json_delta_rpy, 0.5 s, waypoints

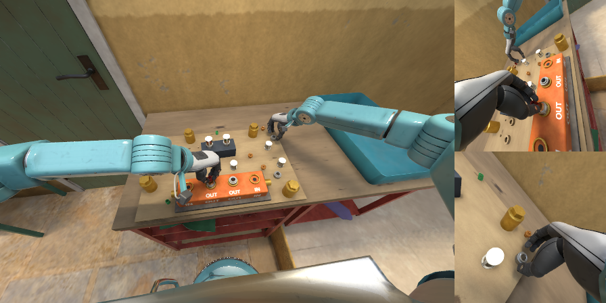R 624 -291 45, 0 0 -100, 98 21 0, 38, tips 15 20 125, 24 73 126, 7 74 125. L 400 14 114, 0 0 -100, -61 79 0, 6, tips 16 -36 124, 24 -57 125, 7 -57 126. Base. Head -8 51. Camera 159 -10 535, 62 -8 -78, -13 -99 0

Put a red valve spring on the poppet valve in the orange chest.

{"right": {"position": {"x": -0.2, "y": 0.2, "z": -13.6}, "thumb": {"thumb_x": 0.6, "thumb_y": 0.5, "thumb_z": 0.0}, "index": {"index_x": 0.0, "index_y": 0.1, "index_z": 0.0}, "middle": {"middle_x": 0.0, "middle_y": -0.2, "middle_z": 0.7}}, "left": {"position": {"x": -0.2, "y": 0.3, "z": -4.6}, "grip": 0.00, "thumb": {"thumb_x": -0.7, "thumb_y": -3.5, "thumb_z": -1.0}, "index": {"index_x": -0.3, "index_y": 1.2, "index_z": -0.3}, "middle": {"middle_x": -0.1, "middle_y": 2.3, "middle_z": -1.0}}, "base": {"forward": 0.1, "left": 0.0, "turn_left": 0.0}, "head": {"pan": 0.1, "tilt": -0.1}}
